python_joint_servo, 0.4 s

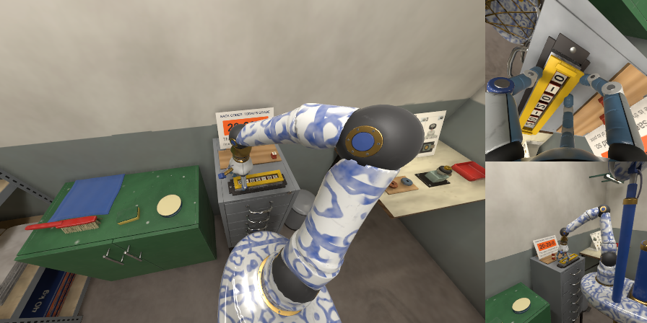R joints 55 21 77 123 -31 50 38, 428 69 44, 11 -1 -99, 99 2 11, 55, tips 0 -48 147, 23 19 149, -22 18 149. Torso joints 591. Base. Head -10 48. Camera 18 137 604, 66 -12 -74, -18 -98 0
arm.servo_j([0.955, 0.358, 1.340, 2.145, -0.533, 0.875, 0.668])
arm.gripper.move(0.055)
arm.move_thumb(0.000, -0.048, 0.147)
arm.move_index(0.023, 0.019, 0.149)
arm.move_middle(-0.022, 0.018, 0.149)
torso.move(0.591)
base.move(0.000, 0.000, 0.000)
head.move(-0.180, 0.830)

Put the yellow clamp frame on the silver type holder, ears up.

arm.servo_j([0.886, 0.440, 1.282, 2.083, -0.527, 0.960, 0.653])
arm.gripper.move(0.040)
arm.move_thumb(0.000, -0.030, 0.143)
arm.move_index(0.019, 0.009, 0.147)
arm.move_middle(-0.018, 0.009, 0.146)
